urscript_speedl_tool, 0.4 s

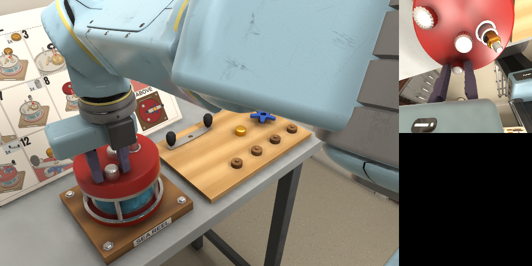R -116 319 361, 0 100 1, 85 0 53, 28. Camera 449, -1 59 81, 100 1 0

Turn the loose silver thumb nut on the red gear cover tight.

speedl(in_tool([0.019, -0.008, 0.000, 0.01, 0.01, -1.68]), a=5)
rq_move(157)
